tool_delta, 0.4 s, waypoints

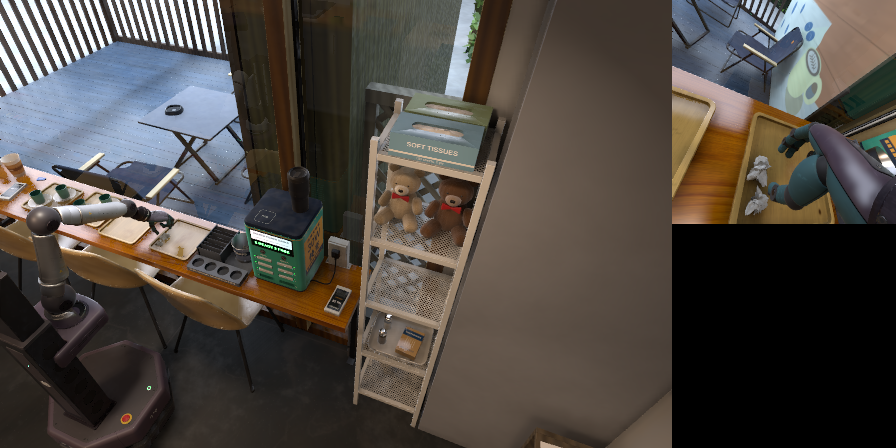R -803 1398 1458, 0 100 0, 69 0 72, 45, tips 15 17 125, 23 77 125, 6 77 125, -10 40 66, -21 39 60. Base. Camera 1474, 0 68 73, 100 0 0

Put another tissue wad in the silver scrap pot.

R511503536500500500501t500500500i500500500m500500500r500500500l500500500 B500500500
